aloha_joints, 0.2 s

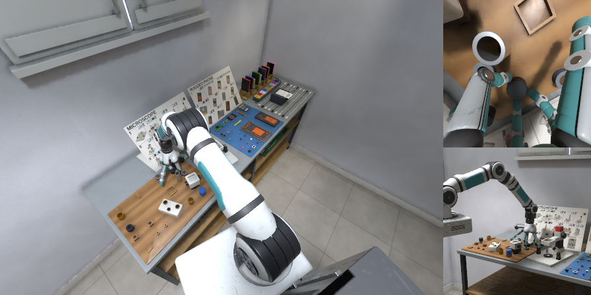R joints -8 64 72 4 50 -19, 669 104 28, -12 4 -99, 91 41 -9, 43, tips 0 -29 147, 113 -37 129, 17 24 147, -18 24 147, -113 -36 129. Torso joints 721. Base. Camera 12 150 904, 58 -32 -75, -48 -88 0
[-0.145, 1.125, 1.255, 0.076, 0.869, -0.330, 0.27, 0.000, -0.029, 0.147, 0.113, -0.037, 0.129, 0.017, 0.024, 0.147, -0.018, 0.024, 0.147, -0.113, -0.036, 0.129, 0.721, 0.000, 0.000, 0.000]

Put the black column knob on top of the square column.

[-0.145, 1.125, 1.255, 0.076, 0.869, -0.330, 0.14, 0.000, -0.022, 0.147, 0.113, -0.037, 0.129, 0.013, 0.018, 0.147, -0.014, 0.019, 0.147, -0.113, -0.036, 0.129, 0.721, 0.000, 0.000, 0.000]
